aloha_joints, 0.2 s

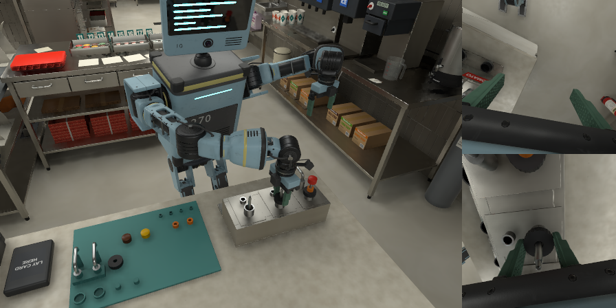R joints 103 -1 -92 55 92 -89 152, 547 22 143, 0 0 -100, 99 -10 0, 45. L joints 133 75 -96 117 -71 108 -135, 341 383 297, 0 0 -100, 0 100 0, 110. Torso joints 502. Base. Camera 1089 -547 906, -67 44 -60, 54 84 2
[2.317, 1.316, -1.671, 2.049, -1.239, 1.885, -2.361, 1.00, 1.798, -0.017, -1.602, 0.962, 1.611, -1.560, 2.651, 0.41, 0.502, 0.000, 0.000, 0.000]

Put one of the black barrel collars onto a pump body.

[2.316, 1.315, -1.672, 2.048, -1.240, 1.885, -2.361, 1.00, 1.797, -0.017, -1.602, 0.961, 1.611, -1.560, 2.650, 0.51, 0.502, 0.000, 0.000, 0.000]
